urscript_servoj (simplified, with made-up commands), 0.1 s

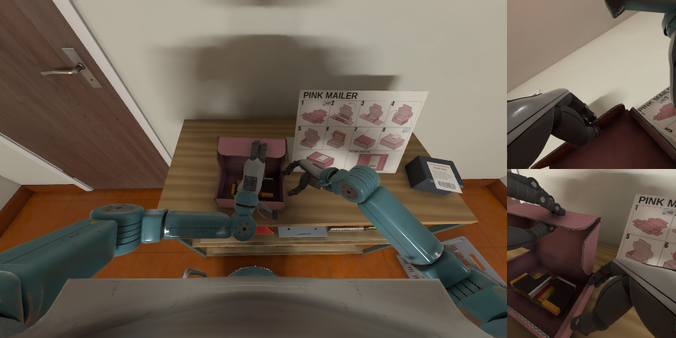R joints 12 35 -28 120 33 -58 50, 429 -119 845, -4 54 -84, 100 2 -4, 67, tips 15 4 124, 20 83 126, 4 89 125. L joints 44 16 -96 92 -86 -85 111, 472 -25 962, 97 -21 -12, -12 0 -99, 1, tips 15 -41 123, 21 -56 127, 1 -57 127. Torso joints 313. Base. Head 0 56. Camera 136 1 1356, 56 0 -83, 0 -100 0
right: servoj([0.2045, 0.6061, -0.4811, 2.0919, 0.5757, -1.0143, 0.8754])
right: rq_move(78)
right: set_thumb([0.015, 0.004, 0.124])
right: set_index([0.020, 0.083, 0.126])
right: set_middle([0.004, 0.089, 0.125])
left: servoj([0.7700, 0.2706, -1.6729, 1.6065, -1.5031, -1.4808, 1.9453])
left: rq_move(253)
left: set_thumb([0.015, -0.041, 0.123])
left: set_index([0.021, -0.056, 0.127])
left: set_middle([0.001, -0.057, 0.127])
set_torso([0.313])
set_base([0.000, 0.000, 0.0000])
set_head([0.0011, 0.9788])

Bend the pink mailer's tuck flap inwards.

right: servoj([0.2007, 0.5566, -0.4758, 2.1046, 0.4875, -1.0650, 0.9481])
right: rq_move(75)
right: set_index([0.021, 0.086, 0.126])
left: servoj([0.8071, 0.3481, -1.6409, 1.7735, -1.3593, -1.3628, 1.8990])
left: rq_move(248)
left: set_thumb([0.014, -0.041, 0.123])
left: set_index([0.021, -0.056, 0.126])
left: set_middle([0.001, -0.059, 0.127])
set_head([0.0020, 0.9772])
